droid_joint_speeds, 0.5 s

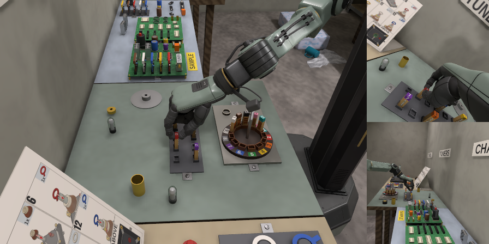R joints -54 14 71 -40 -54 59, 520 432 56, 20 3 -98, 97 16 20, 0, tips 25 57 145, 27 80 150, 7 43 87, -13 42 77. Torso joints 769. Camera 454 967 572, 9 -74 -66, -99 -12 1

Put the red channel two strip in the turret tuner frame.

[-0.20, -0.05, 0.51, 0.06, -0.49, -0.14, 1.00, 0.000, 0.000, 0.000, 0.000, 0.000, 0.000, 0.000, 0.000, 0.000, 0.000, 0.000, 0.000, 0.000]
